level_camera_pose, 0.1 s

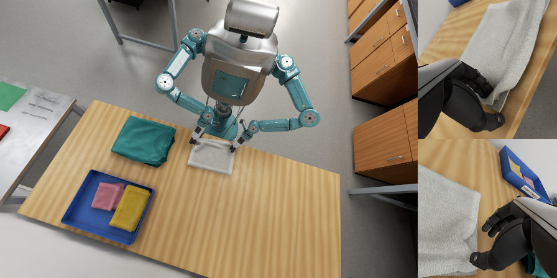R 0 1020 391, 0 100 0, -65 0 -76, 41, tips 15 19 124, 21 75 125, 4 75 125. L 262 1062 365, 5 100 5, 67 -7 74, 41, tips 15 -19 124, 21 -75 125, 4 -75 125. Base. Camera 1887, 7 93 36, 100 -7 0
R500755348500600500435500424041t500500500i500500500m500500500 L565765341505600505567493574041t500500500i500500500m500500500 B500500500

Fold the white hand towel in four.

R500755348500600500436500423041t500499500 L566765341505600505567493574041
